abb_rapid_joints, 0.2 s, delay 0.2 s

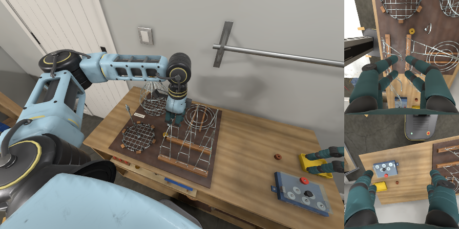R joints 106 71 -86 121 105 -104 -38, 386 -274 348, 0 0 -100, 0 100 0, 112, tips 19 -66 131, 19 66 131, -19 66 131, -19 -66 131. L joints 95 55 -91 121 -85 92 75, 396 180 258, -3 0 -100, 99 16 -3, 14, tips 19 15 131, 19 -15 131, -19 -15 131, -19 15 131. Torso joints 768. Base. Head 30 50. Camera 120 38 664, 55 32 -77, 50 -87 0
T_ROB_R: MoveAbsJ [106.3,71.3,-86.0,120.9,104.7,-103.8,-38.5], vmax, fine, tool0;
T_ROB_R: g_MoveTo 111.7;
T_ROB_R: Set_thumb [18.6,-65.9,131.1];
T_ROB_R: Set_index [18.6,65.7,131.2];
T_ROB_R: Set_middle [-18.6,65.7,131.2];
T_ROB_R: Set_ring [-18.6,-65.7,131.2];
T_ROB_L: MoveAbsJ [94.7,55.2,-90.7,120.9,-84.5,92.1,75.1], vmax, fine, tool0;
T_ROB_L: g_MoveTo 13.9;
T_ROB_L: Set_thumb [18.6,15.0,131.2];
T_ROB_L: Set_index [18.6,-15.1,131.0];
T_ROB_L: Set_middle [-18.6,-15.1,131.0];
T_ROB_L: Set_ring [-18.6,14.6,131.0];
Set_torso [768.1];
Set_base [0.0,0.0,0.0];
Set_head [30.0,50.0];

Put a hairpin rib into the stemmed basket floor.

T_ROB_L: MoveAbsJ [94.7,55.3,-90.7,121.0,-84.5,92.1,75.1], vmax, fine, tool0;
T_ROB_L: g_MoveTo 2.2;
T_ROB_L: Set_thumb [18.6,8.1,131.2];
T_ROB_L: Set_index [18.6,-8.5,131.1];
T_ROB_L: Set_middle [-18.6,-8.5,131.1];
T_ROB_L: Set_ring [-18.6,8.0,131.1];
Set_base [-0.2,-0.1,0.0];
